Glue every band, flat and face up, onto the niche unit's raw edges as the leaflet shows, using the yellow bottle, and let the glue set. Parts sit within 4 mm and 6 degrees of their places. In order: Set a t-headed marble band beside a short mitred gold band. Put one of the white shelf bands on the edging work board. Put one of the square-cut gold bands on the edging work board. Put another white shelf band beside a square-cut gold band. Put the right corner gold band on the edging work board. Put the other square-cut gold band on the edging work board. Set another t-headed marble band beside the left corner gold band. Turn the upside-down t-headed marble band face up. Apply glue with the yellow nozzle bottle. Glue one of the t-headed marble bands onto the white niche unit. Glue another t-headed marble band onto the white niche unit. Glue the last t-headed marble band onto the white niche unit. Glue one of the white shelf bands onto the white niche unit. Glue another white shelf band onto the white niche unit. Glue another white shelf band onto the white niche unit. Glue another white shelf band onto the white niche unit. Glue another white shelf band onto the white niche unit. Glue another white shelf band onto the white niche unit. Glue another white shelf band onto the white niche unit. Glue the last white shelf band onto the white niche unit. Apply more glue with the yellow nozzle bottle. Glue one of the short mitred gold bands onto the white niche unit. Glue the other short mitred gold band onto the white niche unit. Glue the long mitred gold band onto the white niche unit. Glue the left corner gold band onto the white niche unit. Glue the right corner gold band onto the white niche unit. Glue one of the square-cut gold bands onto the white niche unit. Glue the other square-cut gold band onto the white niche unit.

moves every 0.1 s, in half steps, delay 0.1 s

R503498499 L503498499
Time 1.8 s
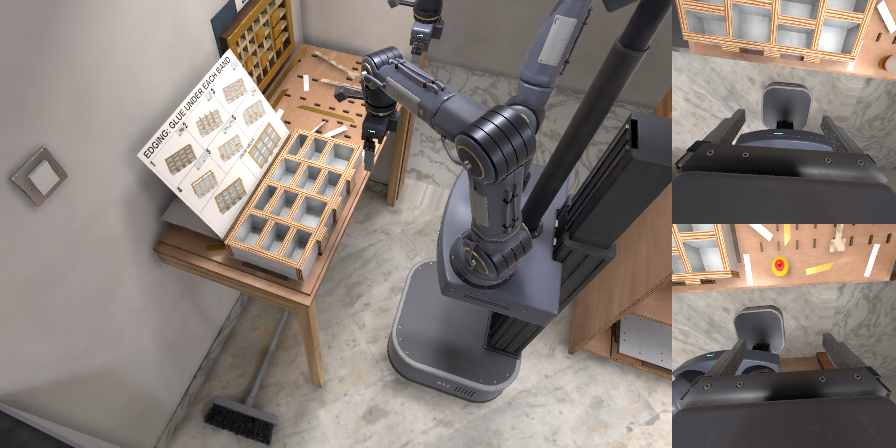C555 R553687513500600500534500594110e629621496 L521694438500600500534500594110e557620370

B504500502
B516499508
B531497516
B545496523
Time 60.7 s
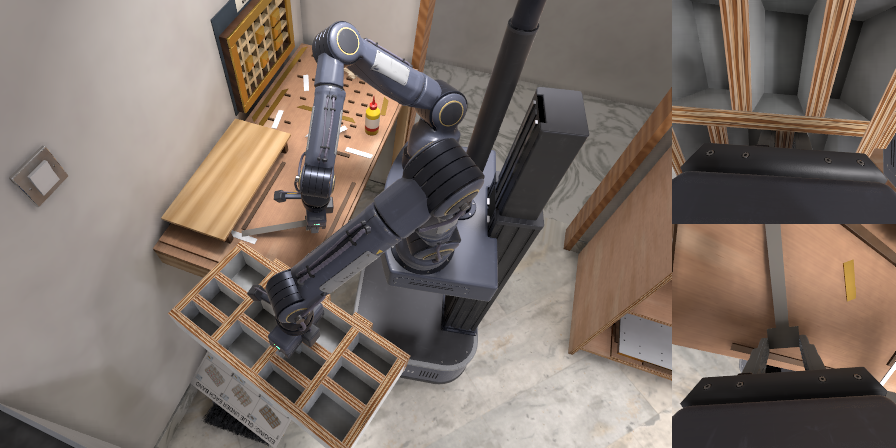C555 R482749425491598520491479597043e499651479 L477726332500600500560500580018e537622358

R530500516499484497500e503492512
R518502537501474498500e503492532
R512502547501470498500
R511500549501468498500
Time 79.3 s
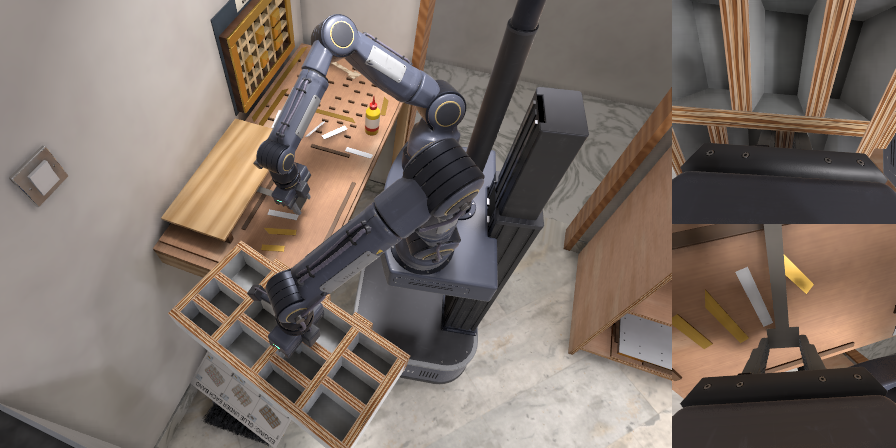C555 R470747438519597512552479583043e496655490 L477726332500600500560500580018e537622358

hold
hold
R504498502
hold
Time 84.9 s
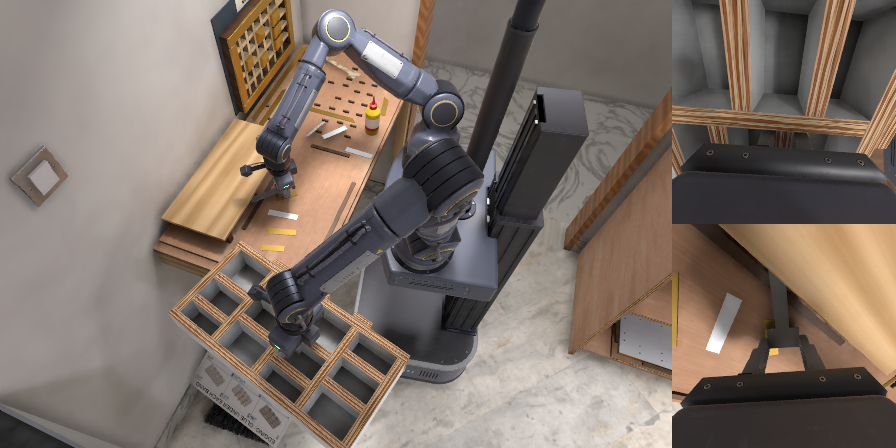C555 R457755461499598521460480590043e496658504 L477726332500600500560500580018e537622358

R515498500
R528500497501500498500
R537498495502498496500
R539496491502500495500
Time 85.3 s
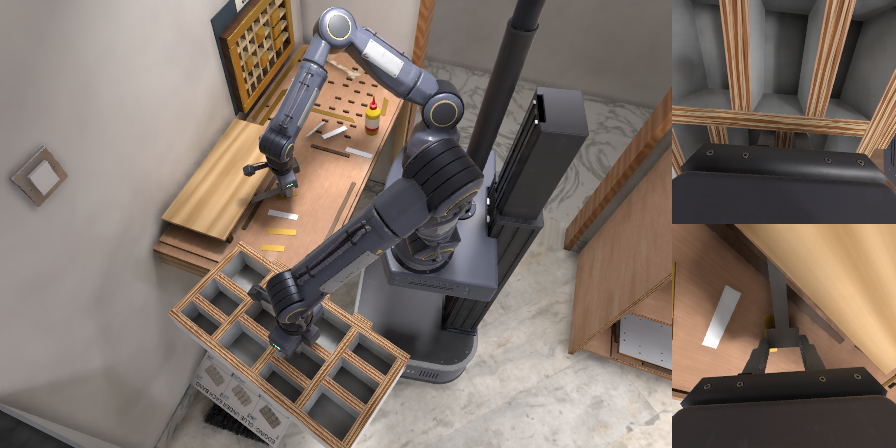C555 R460755460499598522460479589043e497657504 L478726332500600500560500580018e537622358

R533494480502500495500
R528494471502500495500e491506481
R526494468502500495500
R526494468502500495500
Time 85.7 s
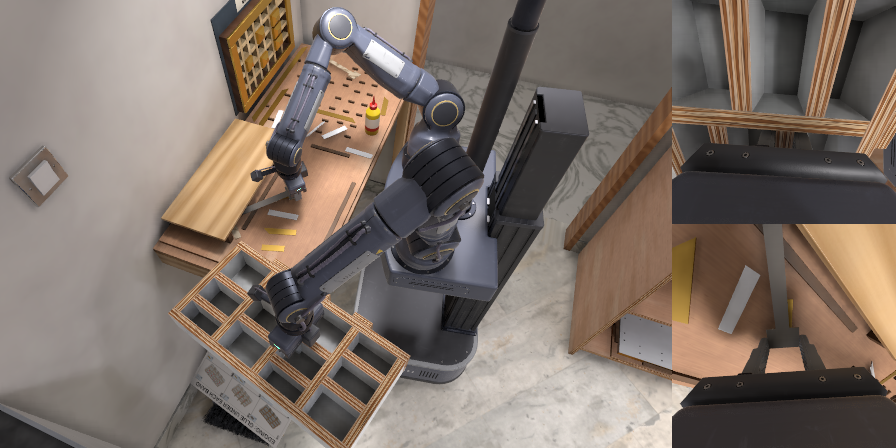C555 R467753454502597524459479589043e497656501 L477726332500600500560500580018e537622358

R526494466501500494500
R526494466
R526496468502500496500
R526498466
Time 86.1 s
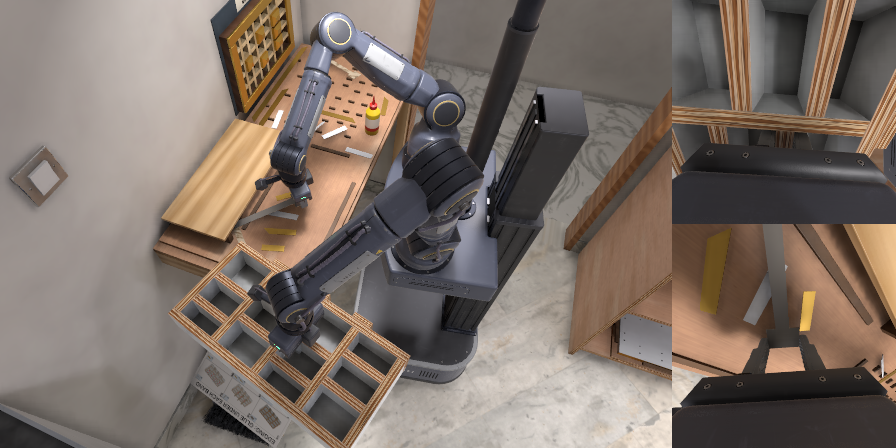C555 R471753448504597524459480589043e496656497 L477726332500600500560500580018e537622358

R526500466
R526500468
R522500470
R520498476
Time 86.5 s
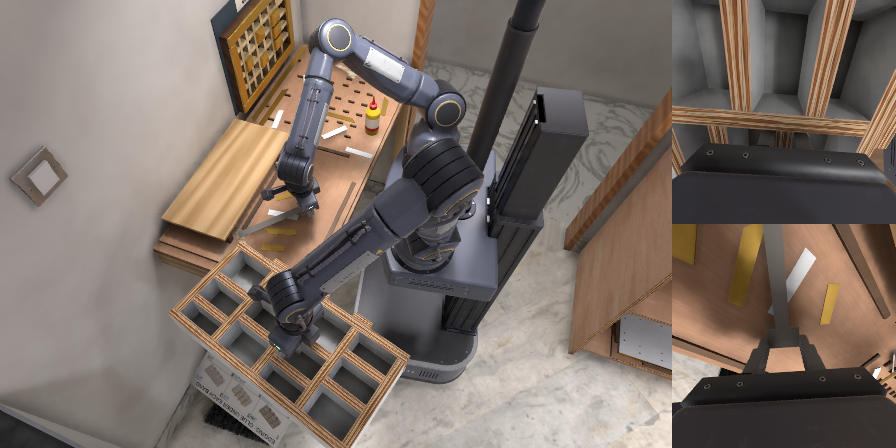C555 R476753440505597525459479589043e495656490 L477726332500600500560500580018e537622358

R513494486
R506488496
R502484501
R501484503
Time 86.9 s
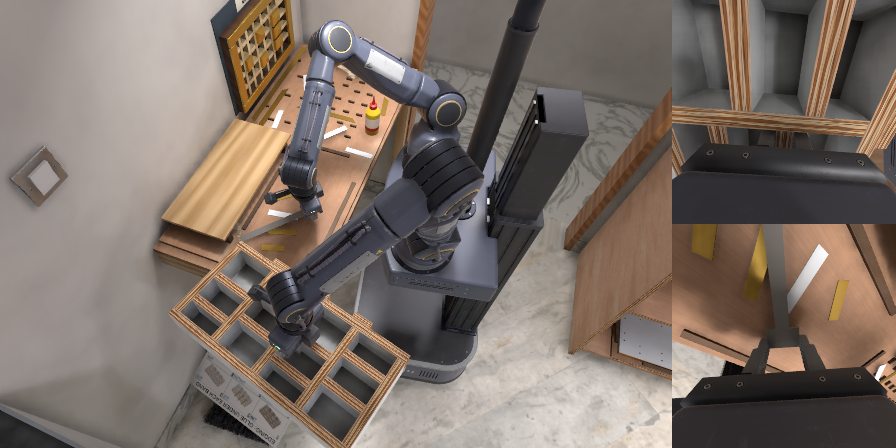C555 R478751438505597525459479589043e496655488 L477726332500600500560500580018e537622358

Re499502506
R504494502
R504498502
hold
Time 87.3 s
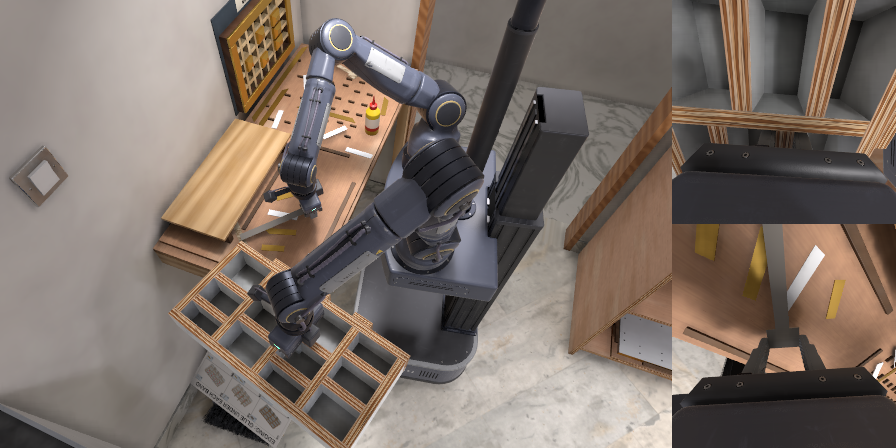C555 R478750438505597525459479589043e496655489 L477726332500600500560500580018e537622358

R501496503
R500480500504502491500
R501466498508504482500
R501480498507504485500
R502502501
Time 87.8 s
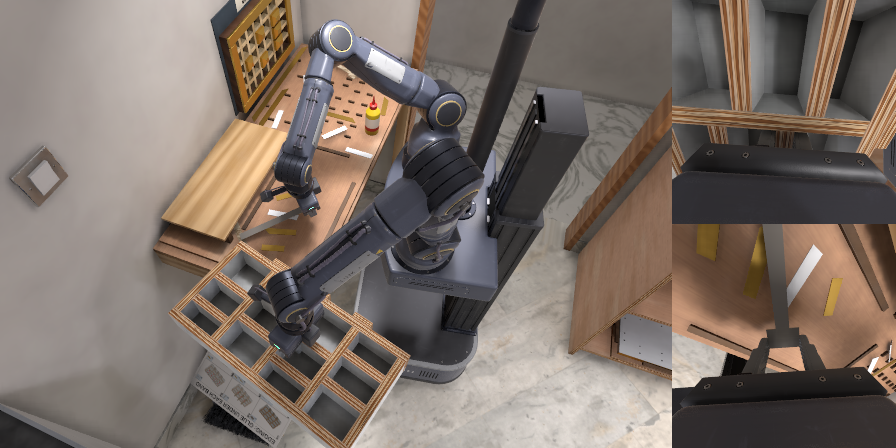C555 R477746437513595528459480589043e495656487 L477726332500600500560500580018e537622358

R503512503
R503510503500498500500
R505506504500492500500
R507502503500488500500
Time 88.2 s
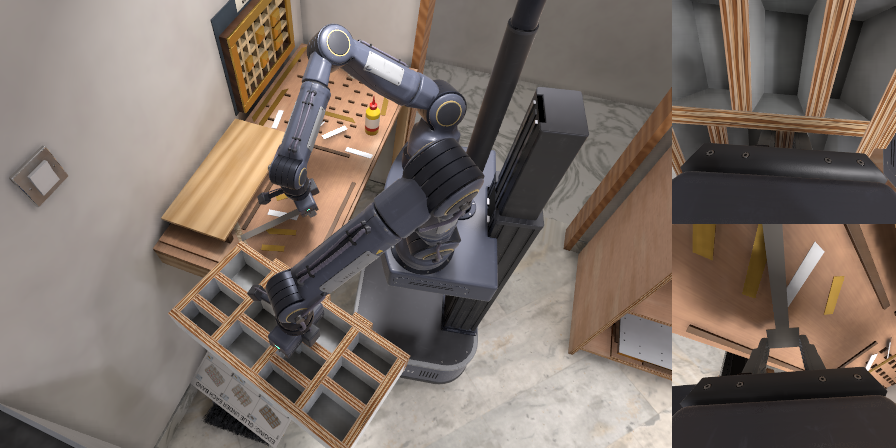C555 R477748437514595529459479589043e495657486 L477726332500600500560500580018e537622358

R515500496500490500500
R522500486
R526500481501498498500
R529500480
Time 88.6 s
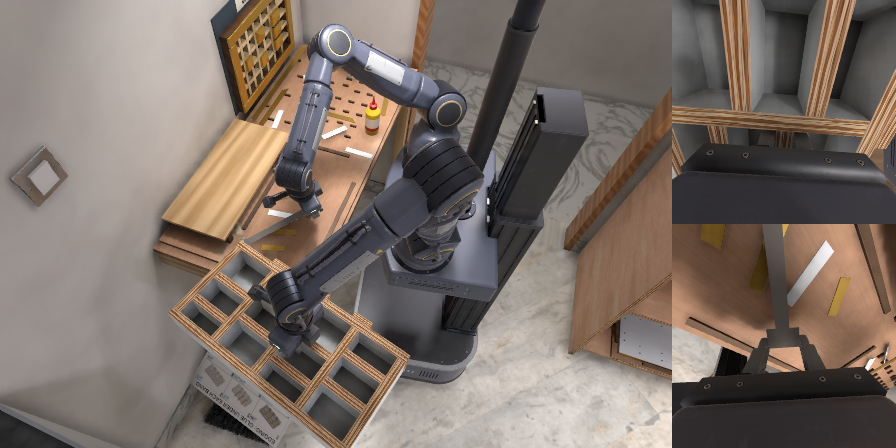C555 R479748436511595529453479586043e495656485 L477726332500600500560500580018e537622358

R530500483
R526498486
R517494492e497506497
R508490497
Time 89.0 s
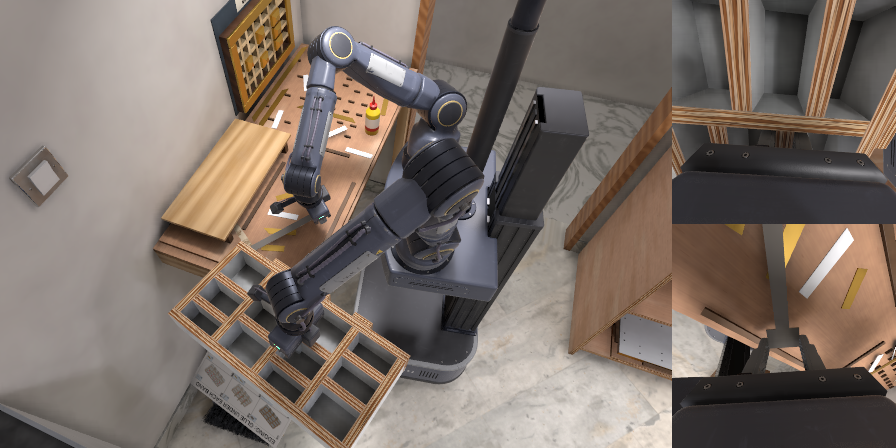C555 R485748432512595529453479586043e496656482 L477726332500600500560500580018e537622358

R502486501
R501484503
R501488503
hold
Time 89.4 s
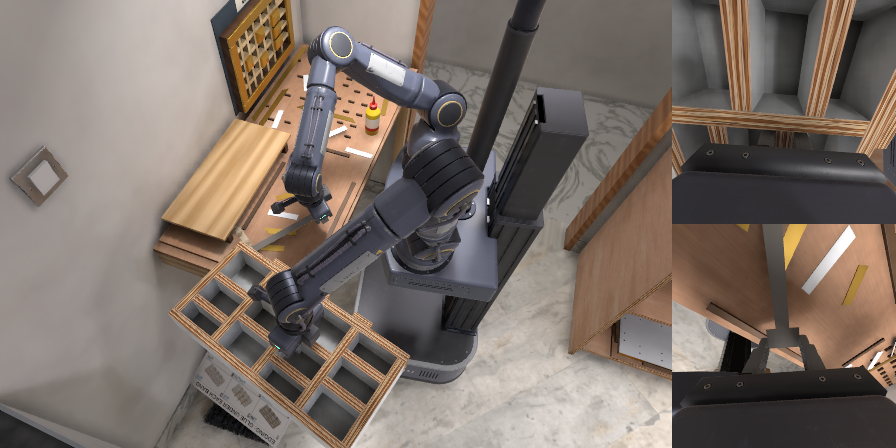C555 R485746431512595530453479586043e496655482 L477726332500600500560500580018e537622358

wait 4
R503498503
hold
hold
hold
R510496502485504493500
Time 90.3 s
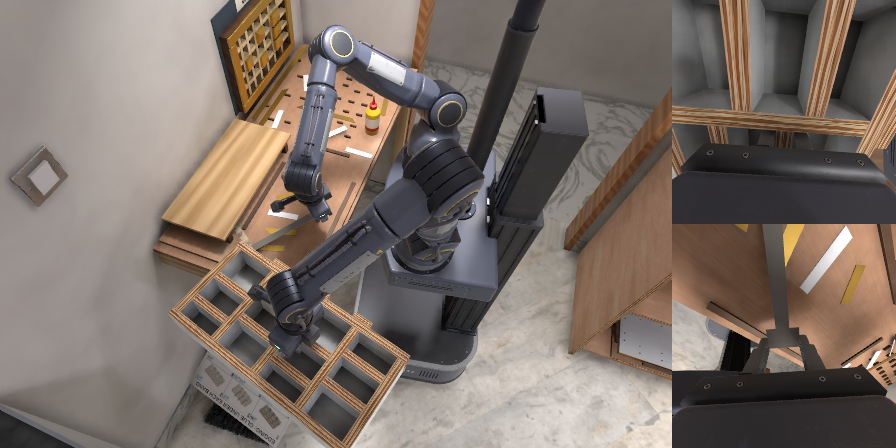C555 R485745431512595530453479586043e496655483 L477726332500600500560500580018e537622358

R515492500473506486500
R516490503466508483500
R516490503466510483500
R514490502466510483500
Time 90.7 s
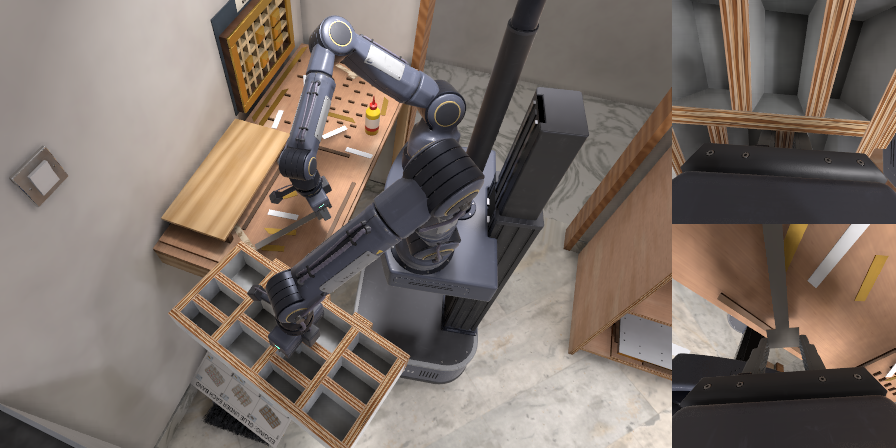C555 R487744432523597511456500590043e496656492 L477726332500600500560500580018e537622358

R516492509470508484500
R518494539481506489500
R524496568494508495500e525494575
R532496580498516499500e540482577
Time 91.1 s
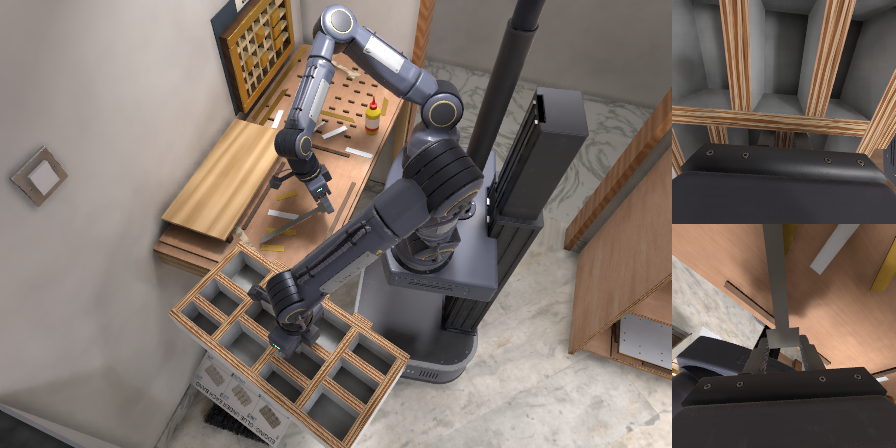C555 R491743437532594492462520590043e497658507 L477726332500600500560500580018e537622358

R537500583500526500500e553472577
R539500584500530500500e562470572
R537500583500530500500e568470568
R535500584500532500500e573470562
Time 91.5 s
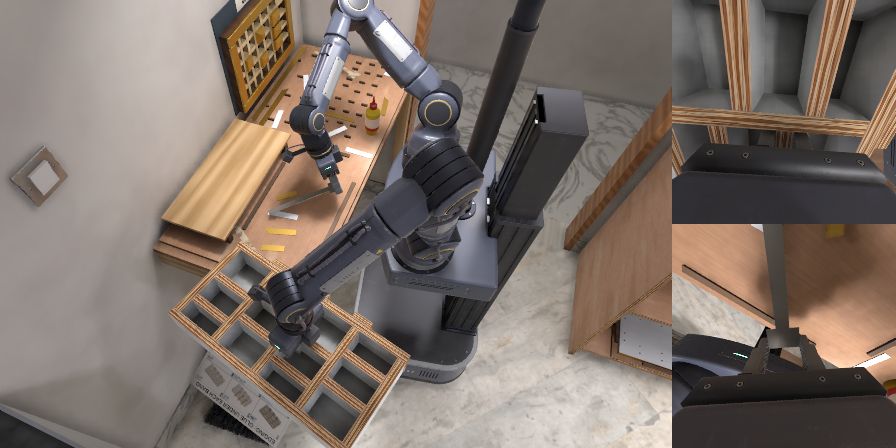C555 R498743454530595486479521596043e508653523 L478726332500600500560500580018e537622358

R526502582500534500500e575472553
R497502571500532500500e554486540
R464504556500530500500e528500526
R438508529501532503500e499510508
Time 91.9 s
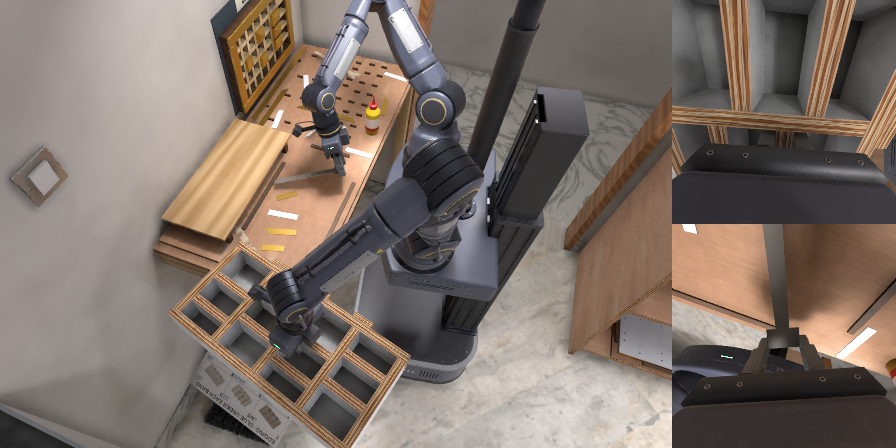C555 R498744470525594479505521598043e524647536 L478726332500600500560500580018e537622358

R429512505502536505500e482512496
R423514491503538508500e471514487
R417516489502538510500
R415514490502536510500
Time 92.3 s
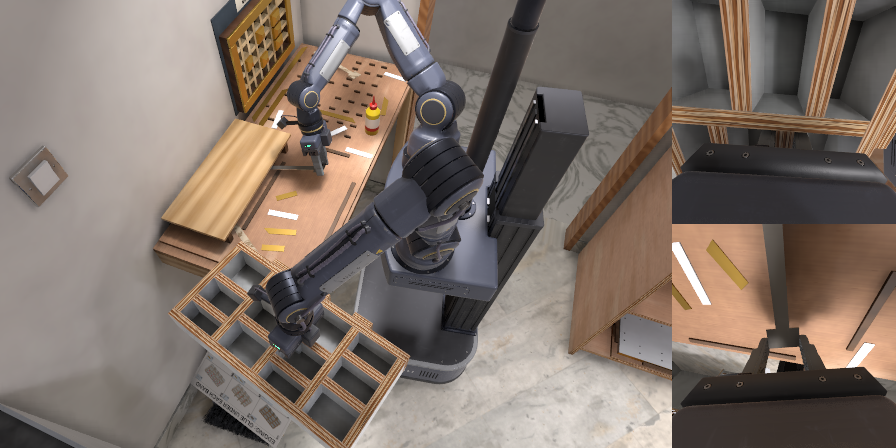C555 R482747470515596475530520593043e519650534 L477726332500600500560500580018e537622358

R412512491500536509500
R414510487501538507500
R419506485502536505500
R430504486501532503500
